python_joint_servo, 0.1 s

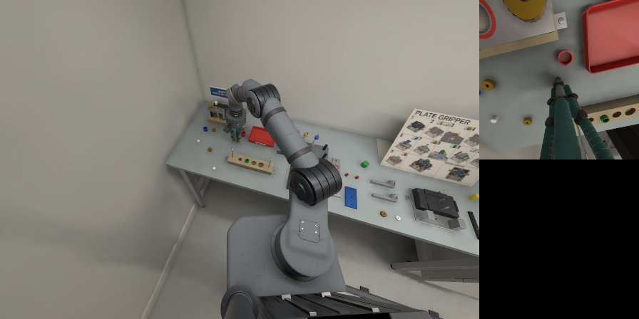R joints 17 -41 71 58 -16 59 -2, 657 155 29, 1 1 -100, 17 -99 -1, 18. Torso joints 855. Camera 9 166 825, 54 -2 -84, -5 -100 0
arm.servo_j([0.298, -0.718, 1.238, 1.007, -0.272, 1.036, -0.034])
arm.gripper.move(0.018)
torso.move(0.855)

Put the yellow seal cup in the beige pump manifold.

arm.servo_j([0.299, -0.719, 1.230, 1.011, -0.273, 1.041, -0.035])
arm.gripper.move(0.010)
